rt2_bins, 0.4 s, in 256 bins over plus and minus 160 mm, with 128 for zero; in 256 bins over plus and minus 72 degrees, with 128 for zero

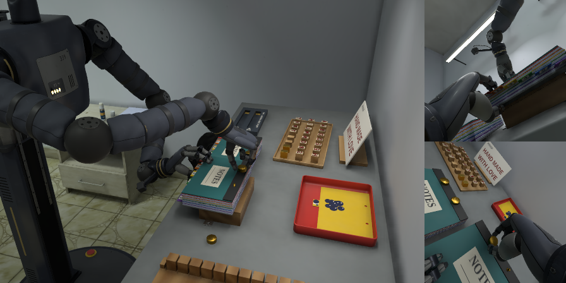R 617 91 890, 0 0 -100, 86 50 0, 10, tips 15 29 124, 15 64 126, 7 44 67, -10 40 59, -21 39 54. L 501 117 848, 98 3 -19, -19 -1 -98, 35, tips 16 -23 124, 24 -73 125, 7 -73 124, -10 -43 56, -22 -42 51. Base. Camera 854 -807 1433, -30 84 -45, 94 33 -2

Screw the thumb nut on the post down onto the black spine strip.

0 128 128 128 128 128 56 255 129 131 127 129 124 126 128 129 125 128 129 127 127 130 126 128 128 128 128 128 128 203 128 128 128 128 128 128 128 128 128 128 128 128 128 128 128 128 128 128
